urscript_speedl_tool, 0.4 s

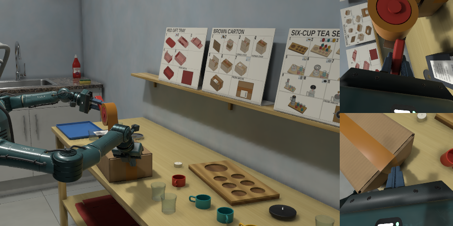R -143 534 1501, 15 77 62, 97 0 -23, 0. L -323 386 1911, 96 25 -12, -19 91 37, 22. Base. Camera 616, 0 21 98, 100 -1 0

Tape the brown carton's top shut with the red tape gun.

speedl(in_tool([0.000, 0.000, 0.000, 0.00, 0.00, 0.00]), a=5) # right
rq_move(243) # right
speedl(in_tool([-0.028, 0.055, -0.018, 0.13, 0.01, -0.18]), a=5) # left
rq_move(254) # left
set_base([0.000, 0.000, 0.000])
